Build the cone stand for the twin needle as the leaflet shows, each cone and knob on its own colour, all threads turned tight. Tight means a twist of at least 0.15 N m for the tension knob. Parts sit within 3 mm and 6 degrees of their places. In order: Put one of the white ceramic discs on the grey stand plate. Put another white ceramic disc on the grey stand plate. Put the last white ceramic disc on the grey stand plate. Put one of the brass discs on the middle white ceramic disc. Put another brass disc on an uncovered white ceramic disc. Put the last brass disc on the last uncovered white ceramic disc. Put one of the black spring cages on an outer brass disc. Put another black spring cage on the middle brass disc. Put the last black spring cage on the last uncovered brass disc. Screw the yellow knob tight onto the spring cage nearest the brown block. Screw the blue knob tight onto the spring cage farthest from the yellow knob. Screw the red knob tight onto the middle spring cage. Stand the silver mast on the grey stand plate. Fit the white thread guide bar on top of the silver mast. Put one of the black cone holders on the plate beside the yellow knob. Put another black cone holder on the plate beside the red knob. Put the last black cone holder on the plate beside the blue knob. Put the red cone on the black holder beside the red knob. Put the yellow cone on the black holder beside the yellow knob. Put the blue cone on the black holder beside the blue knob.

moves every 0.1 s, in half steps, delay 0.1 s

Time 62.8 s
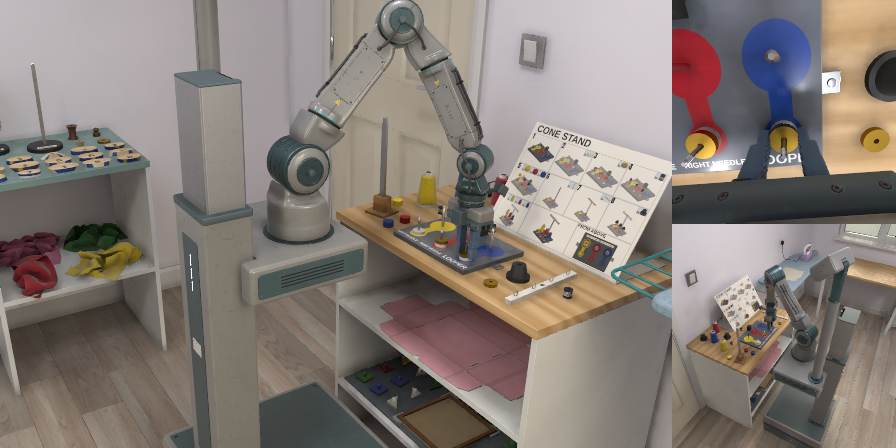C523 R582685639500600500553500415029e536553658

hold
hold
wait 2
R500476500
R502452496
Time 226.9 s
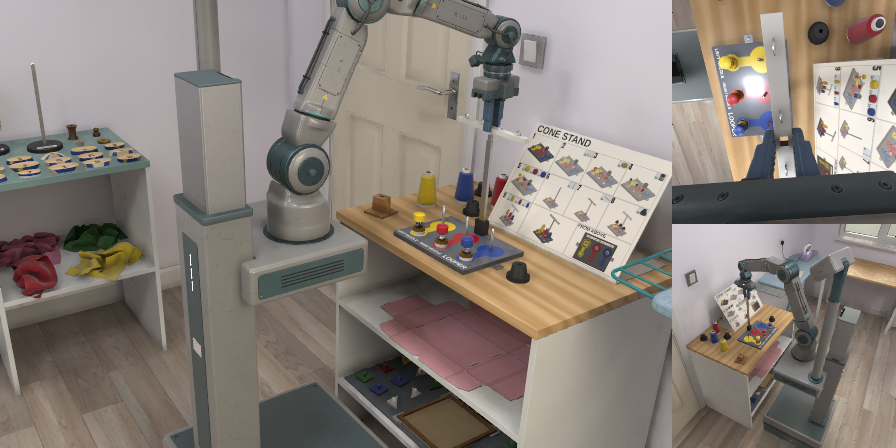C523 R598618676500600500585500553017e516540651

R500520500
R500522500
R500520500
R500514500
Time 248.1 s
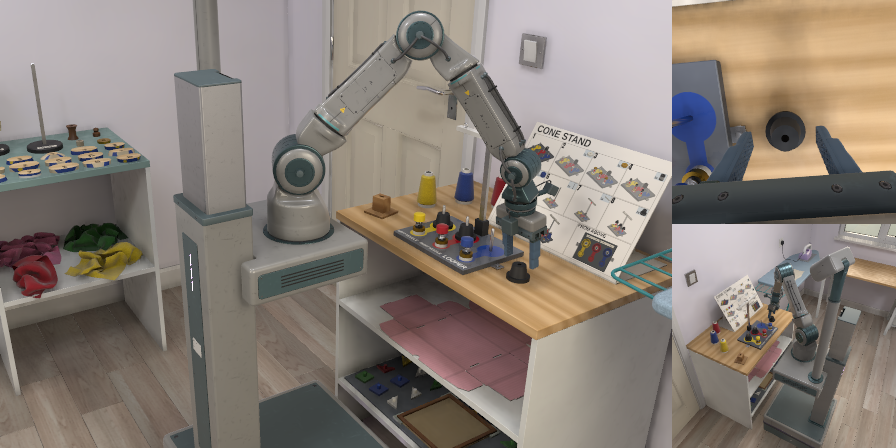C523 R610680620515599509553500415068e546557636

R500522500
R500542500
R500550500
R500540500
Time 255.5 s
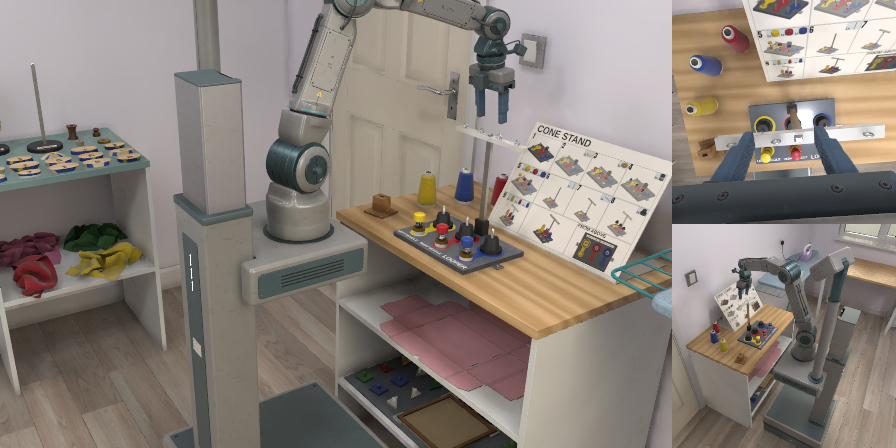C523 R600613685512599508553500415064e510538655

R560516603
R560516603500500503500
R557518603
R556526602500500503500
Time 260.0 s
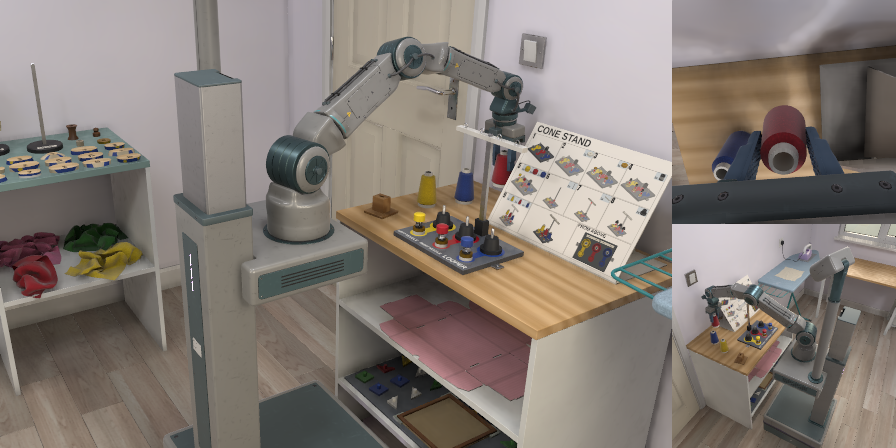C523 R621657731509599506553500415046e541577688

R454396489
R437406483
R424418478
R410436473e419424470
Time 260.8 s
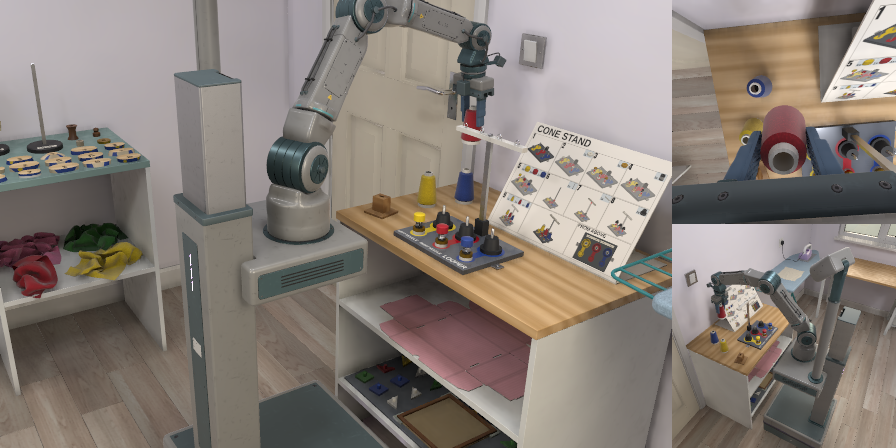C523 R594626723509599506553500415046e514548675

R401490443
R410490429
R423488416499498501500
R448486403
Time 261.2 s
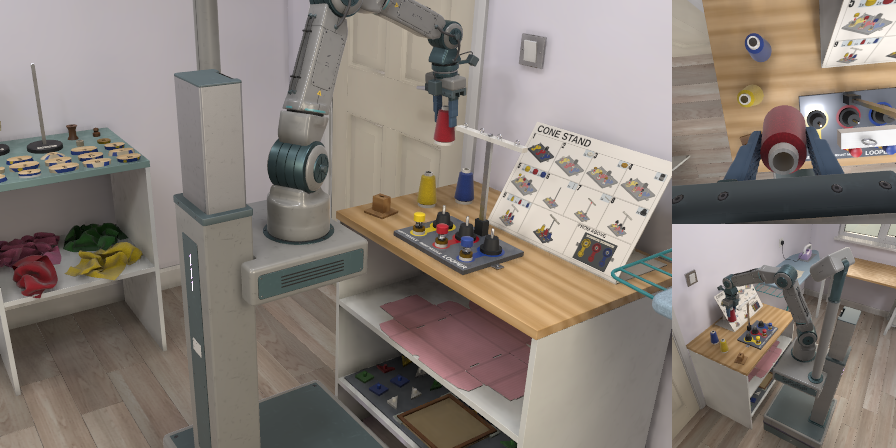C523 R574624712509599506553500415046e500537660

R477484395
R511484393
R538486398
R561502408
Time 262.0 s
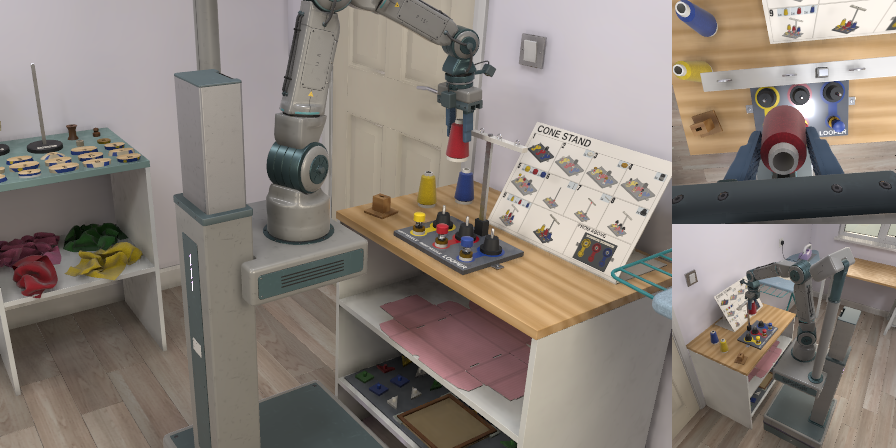C523 R581625675508599506554500416046e498534646

R529606478e555524549
R516604488e553526546
R507592493e544524538
R502572496
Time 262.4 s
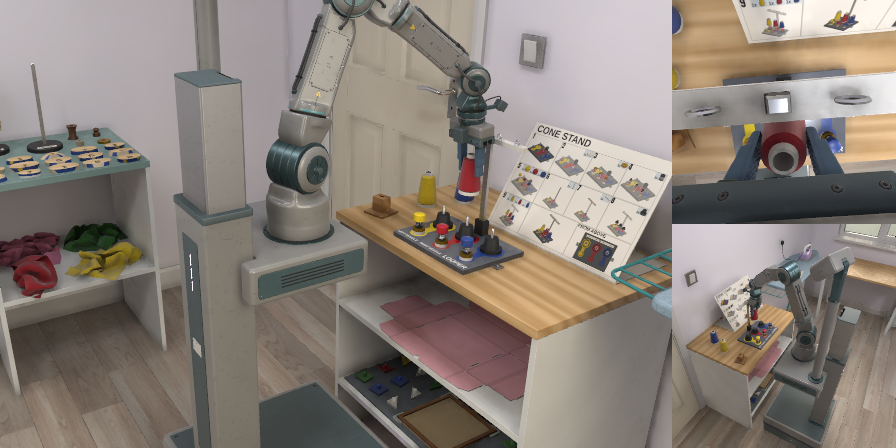C523 R587646669508600505554500416046e509538655

R501552499
R500528500
hold
hold
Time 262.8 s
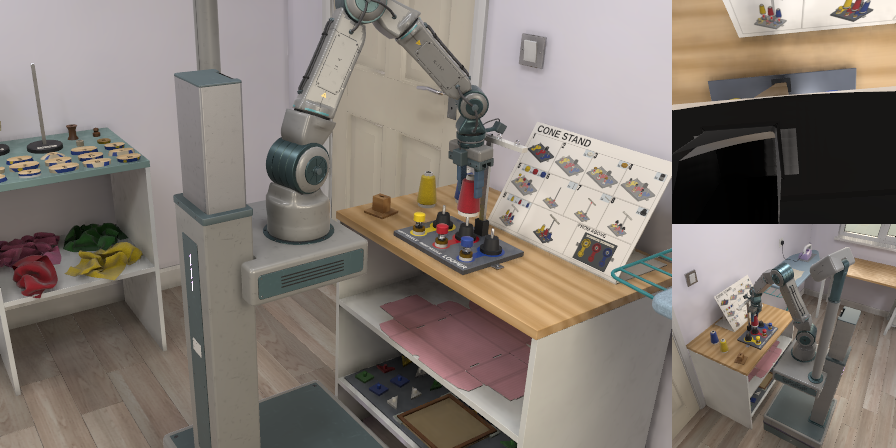C523 R588657669509599505554500416046e515542659

hold
hold
R501504501
R501508501
R501512501
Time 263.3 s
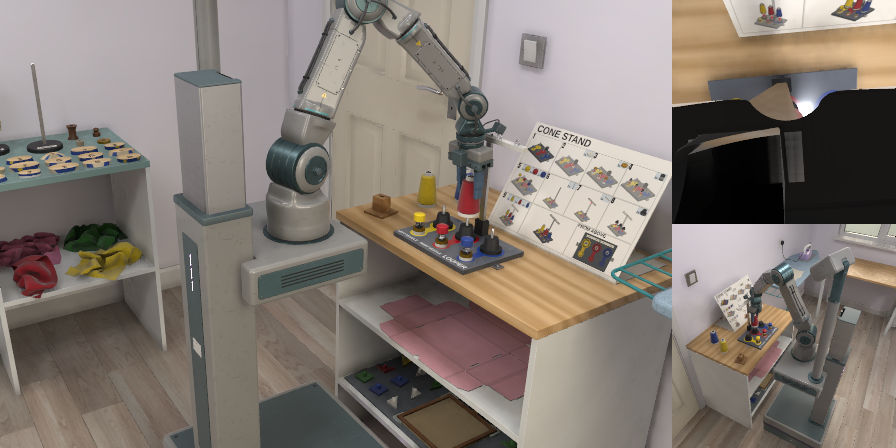C523 R587658669509599505554500416046e515542659

R500514500
R499526499
R499540499
R500552500
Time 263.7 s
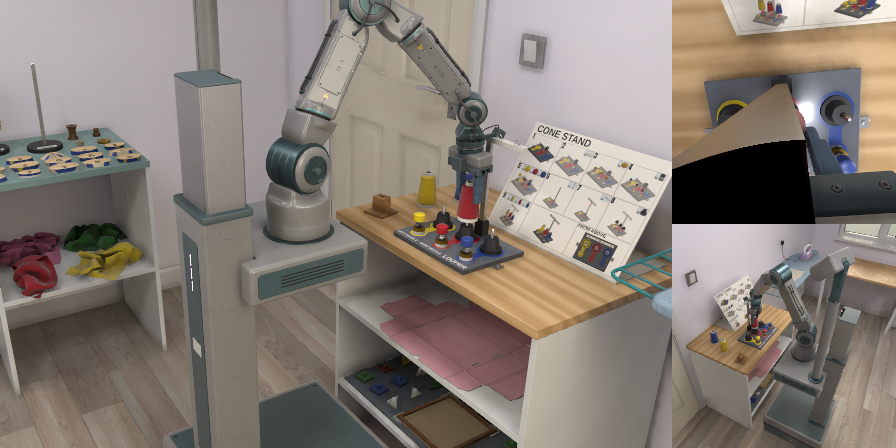C523 R587662669509599505554500416046e517543660

R500554500
R500540500
R500520500
R500506500
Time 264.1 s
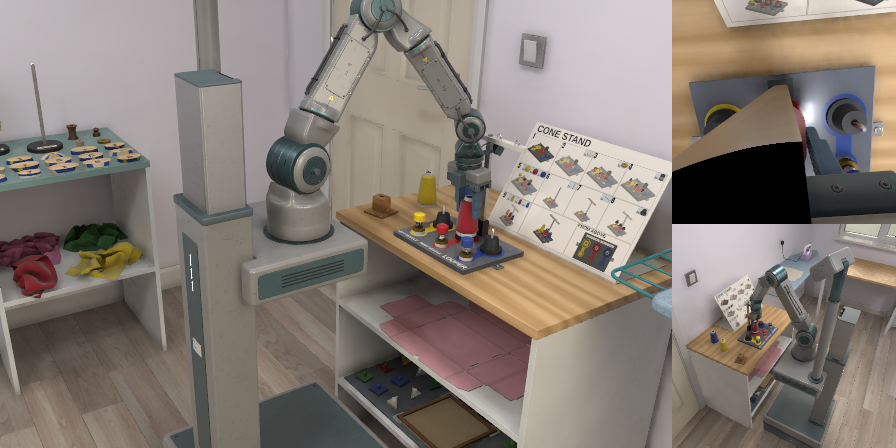C523 R588671669509600505554500416046e523547663

hold
hold
hold
R500500500500502500517
hold
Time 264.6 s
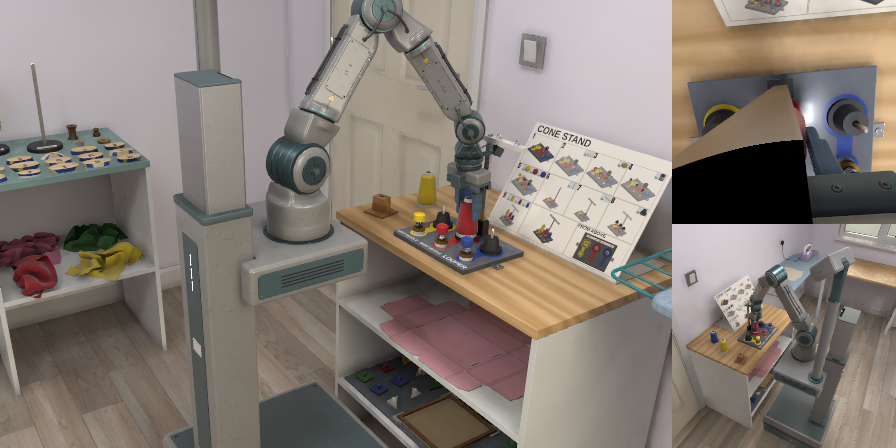C523 R588672669509599505554500416046e524547663

hold
hold
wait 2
R500474500
R497446503
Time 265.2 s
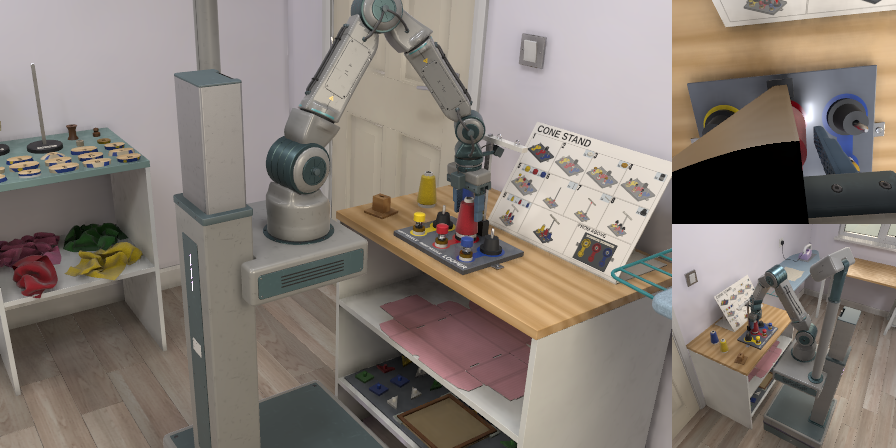C523 R588672669509600505553500415063e524547663

R484420512
R467416526
R445436550
R429464571
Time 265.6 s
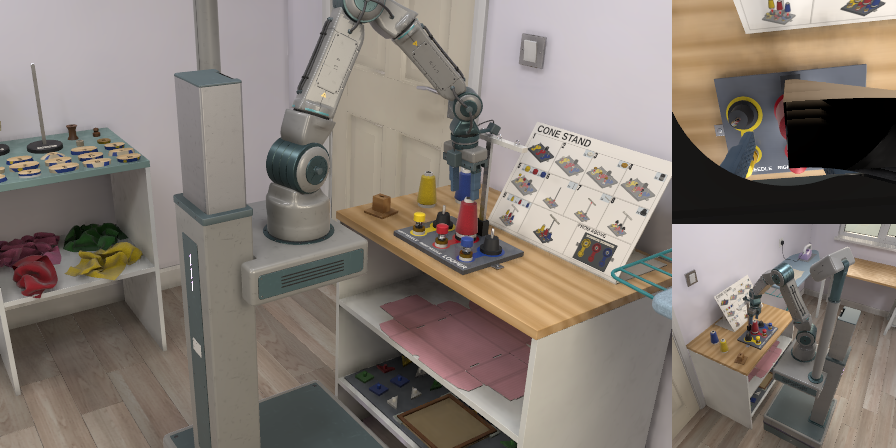C523 R583656673509599505553500415063e514541660

R426490587
R434502596
R447510603e475506540
R461512609e485514553
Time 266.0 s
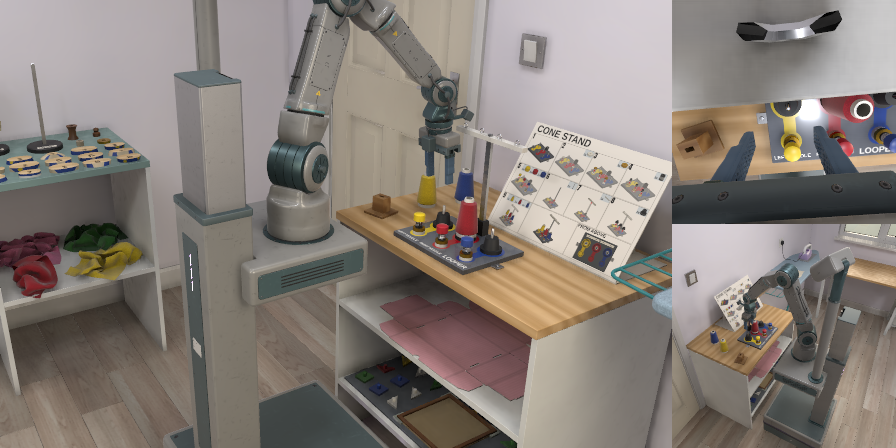C523 R569654690509599505553500415063e503538660

R476514614e493522562
R489514616
R504514618
R513514615
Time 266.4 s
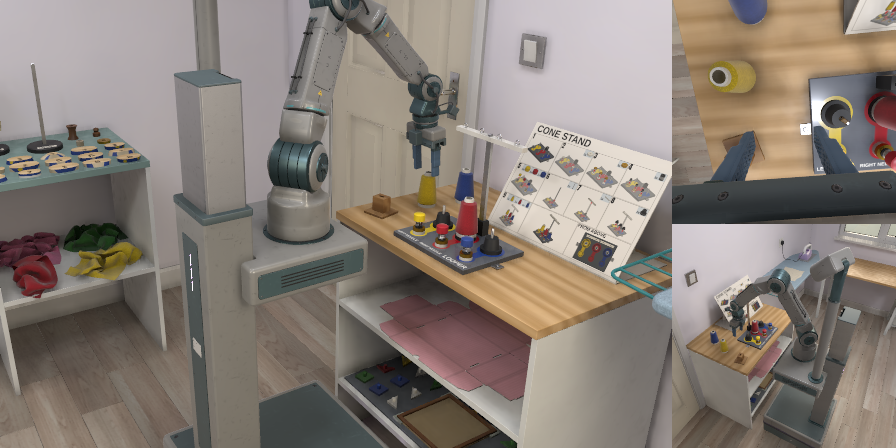C523 R565657713509599505553500415063e502542672

R523518602
R524524585
R520532558
R513534534
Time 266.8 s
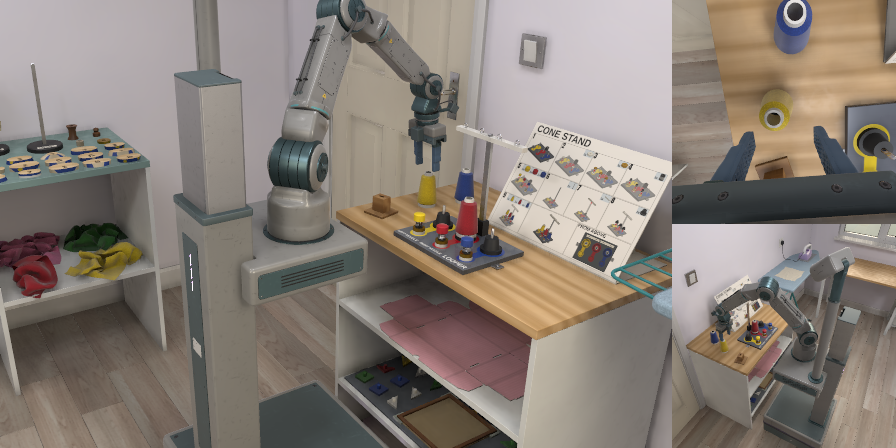C523 R569661733508600505553500415063e505551685

R507522513
R503510503
hold
hold
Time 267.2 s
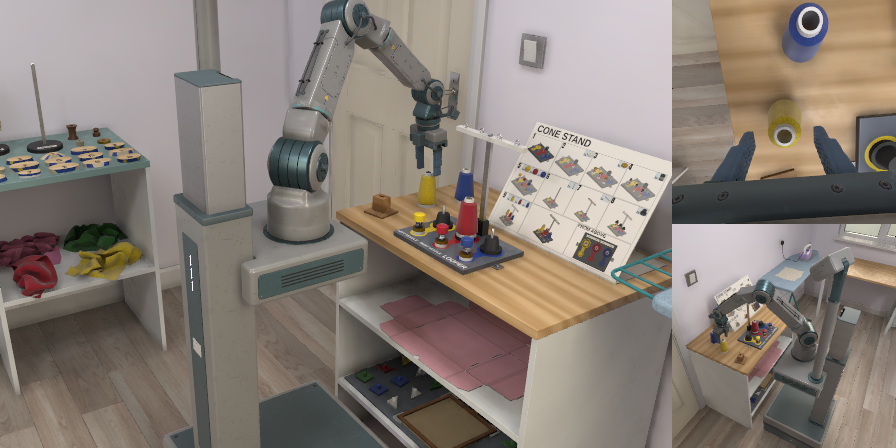C523 R570665736509599505553500415063e508555690

hold
R500518500
R500536500
R500548500
R500544500
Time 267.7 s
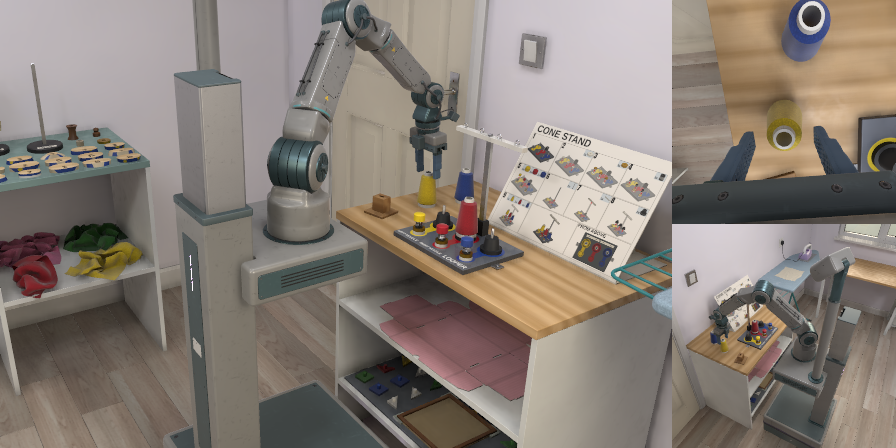C523 R570669736509599505553500415063e509557691

R500536500
R500528500
R500518500
R499510499
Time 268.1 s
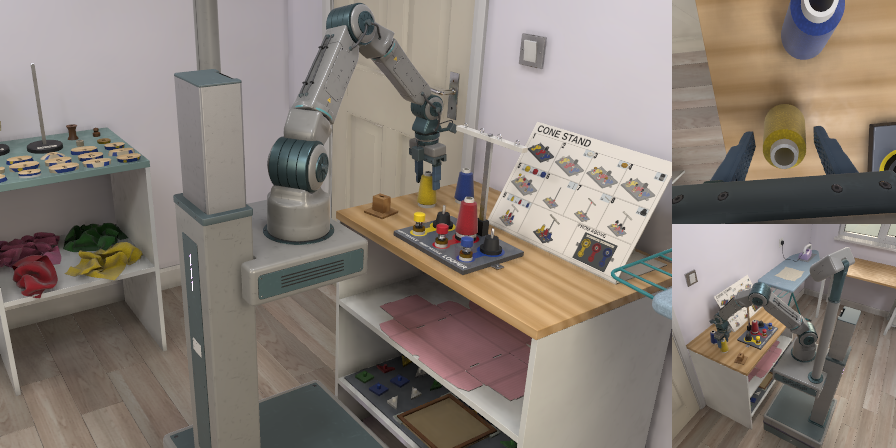C523 R570676736509599505553500415063e511560694

hold
hold
R500500500500500500460
R500500500500500500460
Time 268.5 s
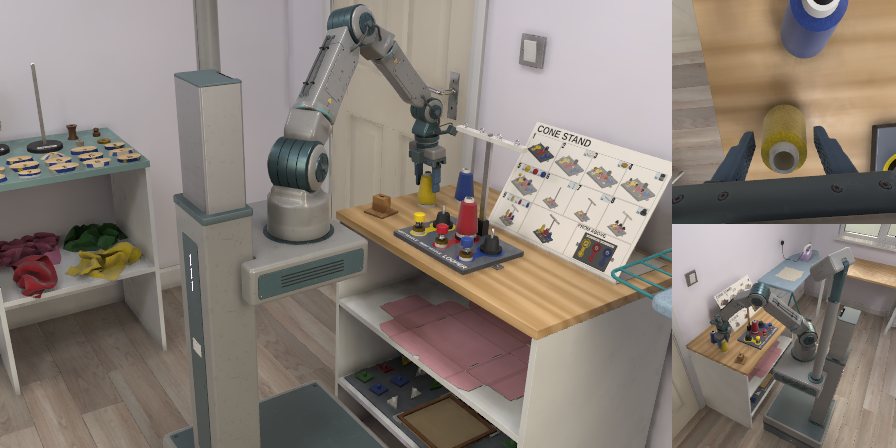C523 R570678736509599505553500415063e511561694

R500500500500500500460
R500500500500500500490
R500500500500500500490
R500500500500500500490
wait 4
R502476496
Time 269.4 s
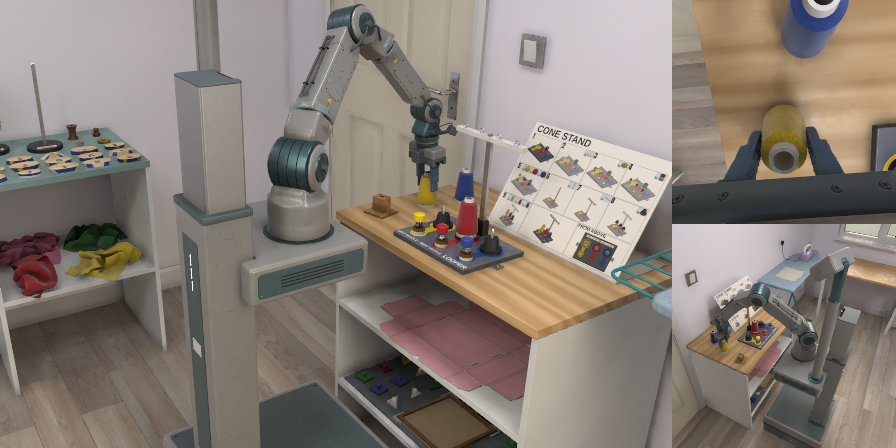C523 R570678736509599505553500415046e511561694

R502454487
R499440462
R496442432501500499500
R486450411e472444436
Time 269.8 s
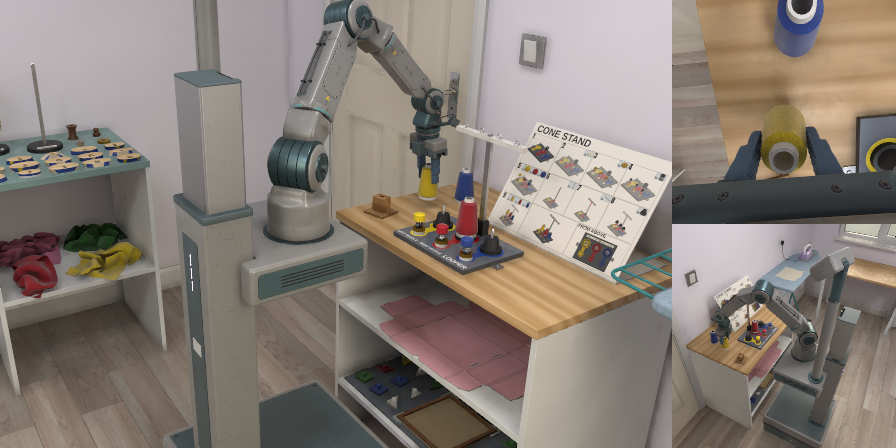C523 R570669731509599505553500415046e509556690

R478456402
R474462400499500499500
R481462399
R499462401
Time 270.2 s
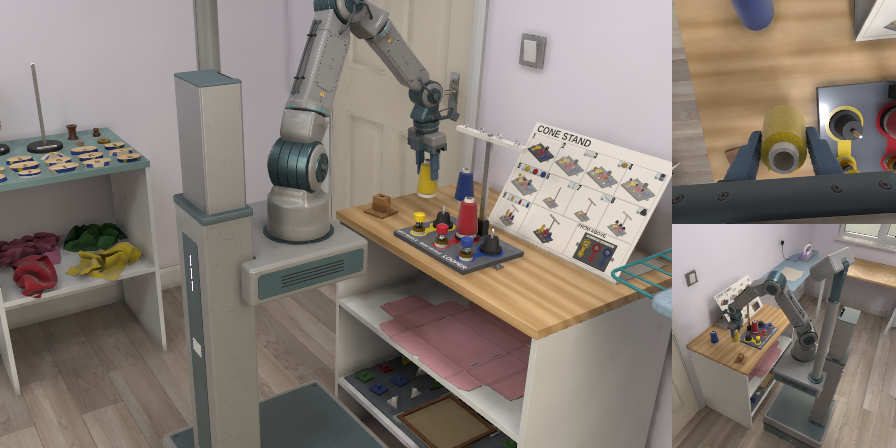C523 R566660712510599506553500415046e504545676

R521466403
R539476416500500503500
R544490430
R539506454499500501500
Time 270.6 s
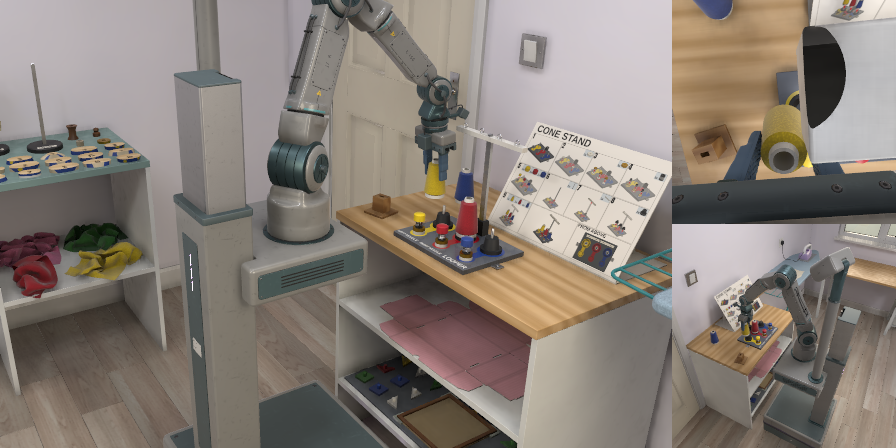C523 R571654693509599506553500415046e503539663

R526518472
R513516488
R504508496
hold
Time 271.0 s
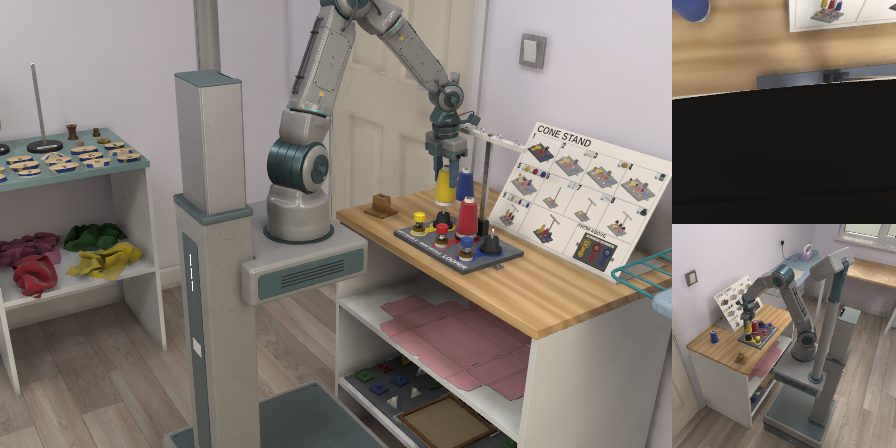C523 R575657688509599505553500415046e507540663

hold
R499504501
R500508500
R500512500
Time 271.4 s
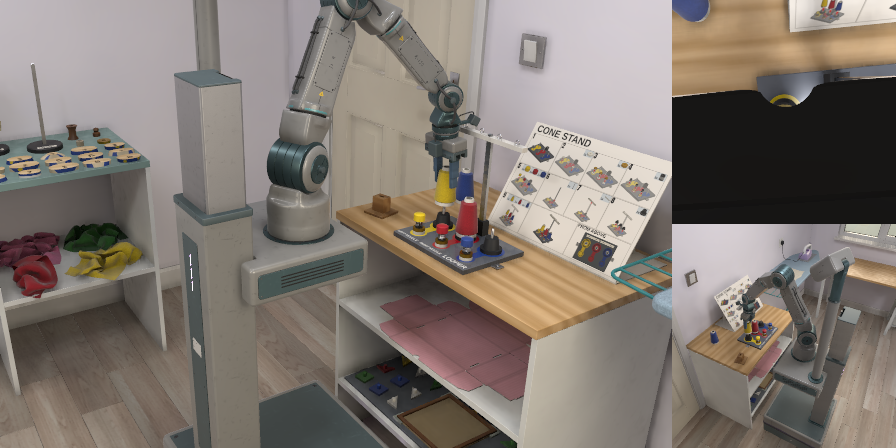C523 R575658688509599505553500415046e507540663

R500514500
R500526500
R500540500
R500552500
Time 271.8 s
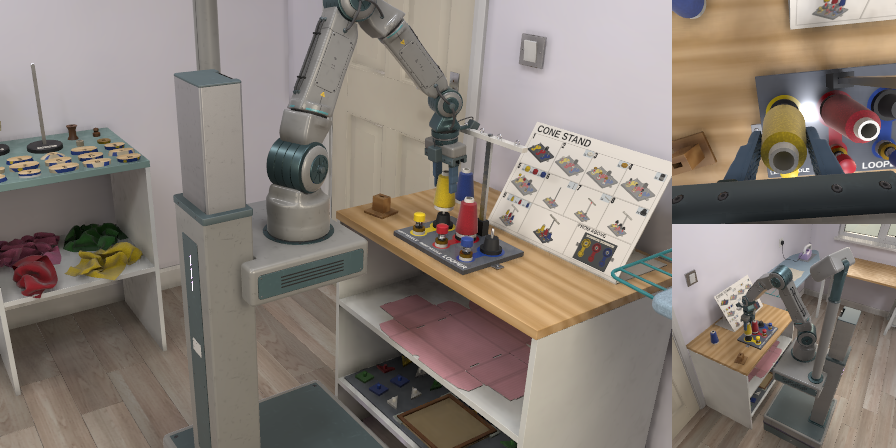C523 R575662688509599505553500415046e509542665

R500554500
R499540499
R500522500
hold
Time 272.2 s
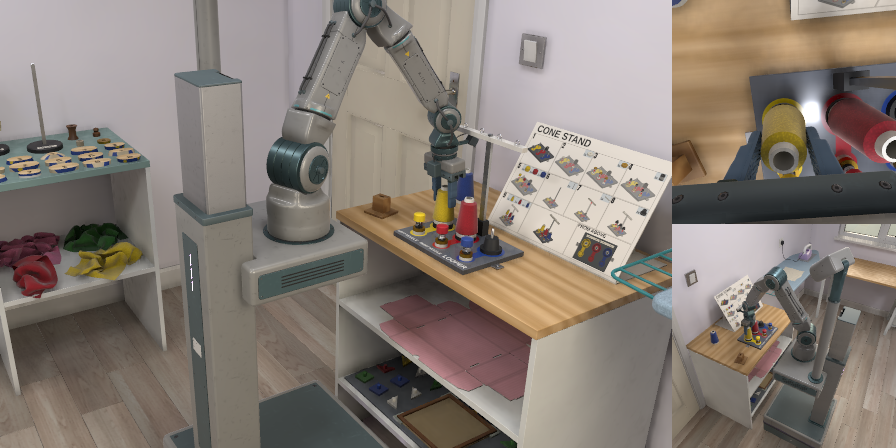C523 R575671688509599505553500415046e515545669

hold
hold
R500500500500500500517
hold
hold
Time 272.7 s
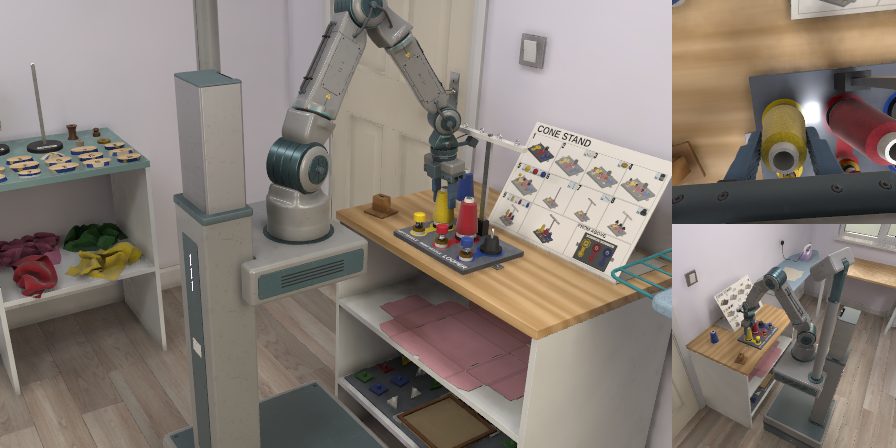C523 R575672688509599505553500415054e515546669

hold
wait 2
R500472500
R496444501
R484418510
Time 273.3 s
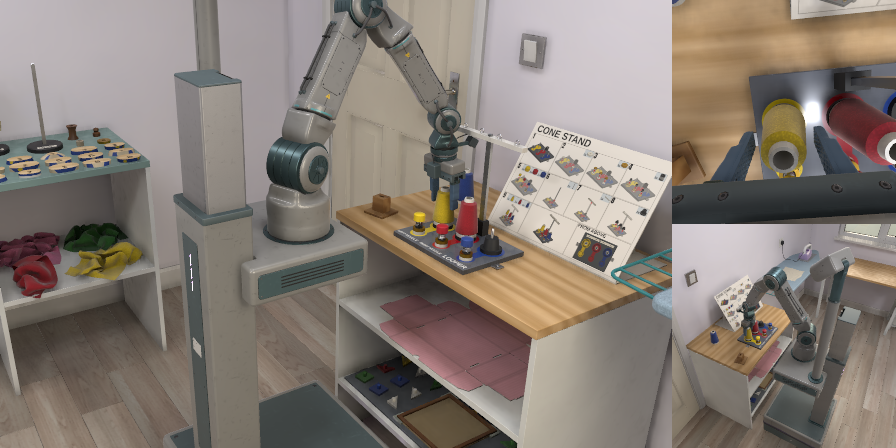C523 R575671688509599505553500415063e515545669

R467416523
R449436551
R442466575e452490507
R465492597
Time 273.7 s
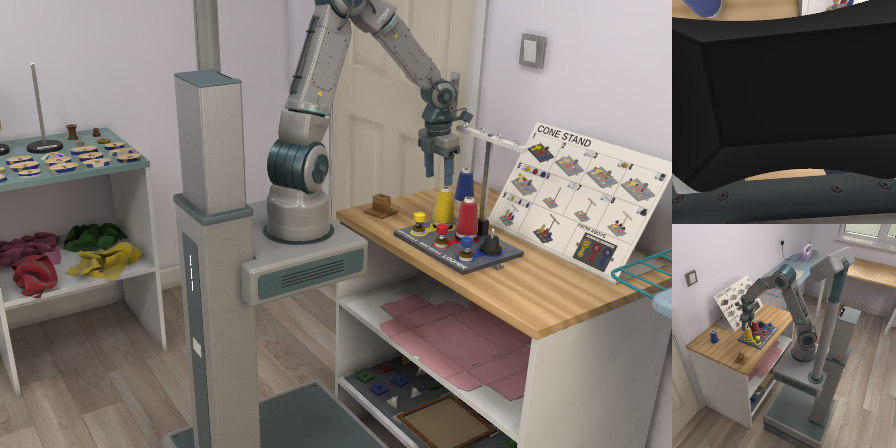C523 R569655693509599506553500415063e503539662

R502506606
R542512604
R563512598
R577508589
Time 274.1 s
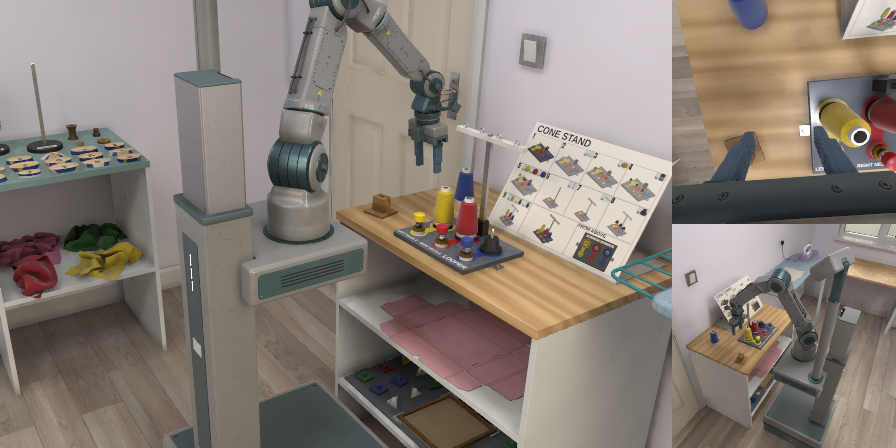C523 R568655713509599505553499415063e502543673

R584508583
R587510580
R587514577
R580520570
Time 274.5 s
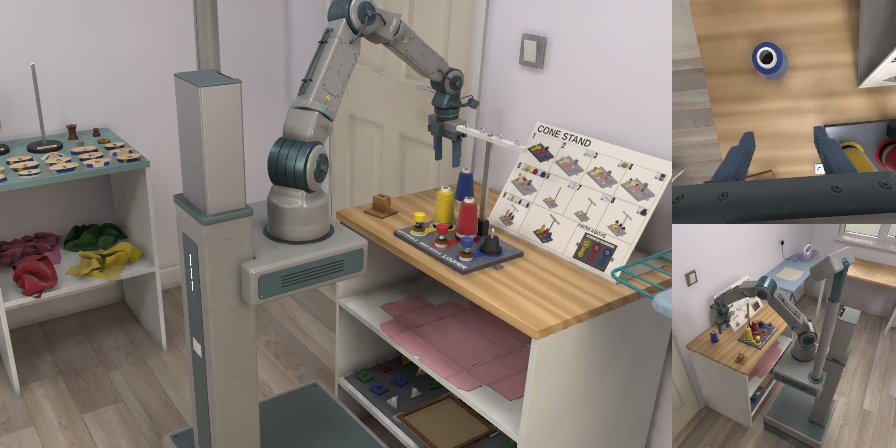C523 R584656730509600505553500415063e513555686

R568528560
R546536539
R525538520
R510524507e507520513
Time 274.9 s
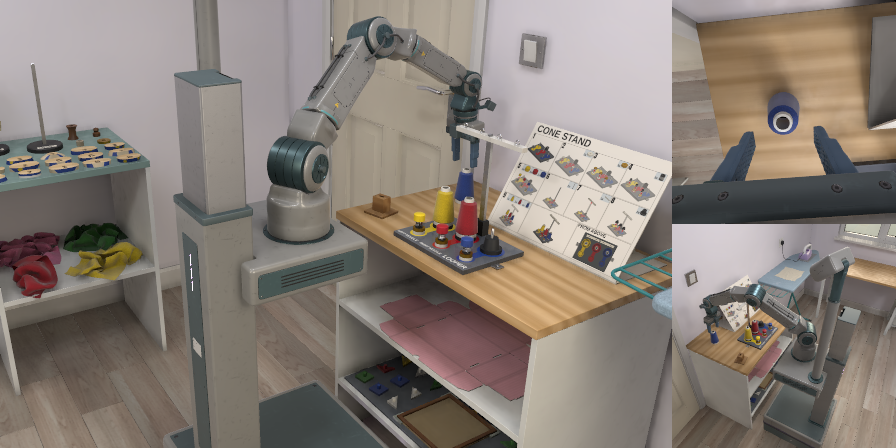C523 R597662742509600505553500415063e524569695

R504508502
R500500500
hold
hold
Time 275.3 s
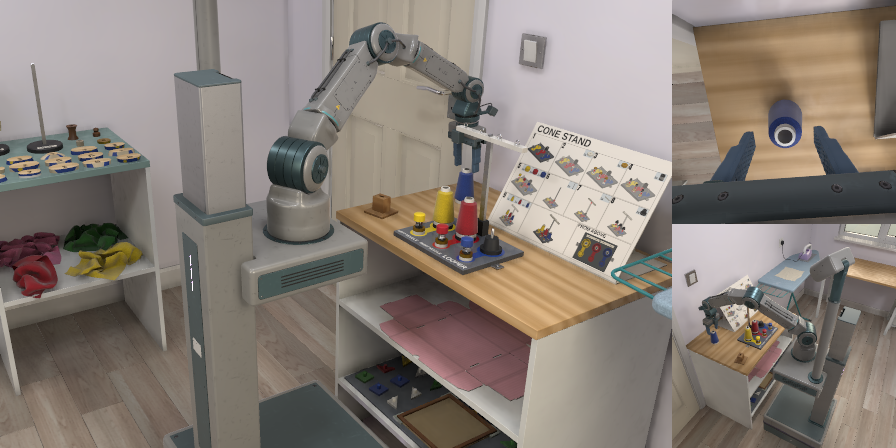C523 R598665743509599505553500415063e525572696

R500518500
R501538499
R501550499
R500544500
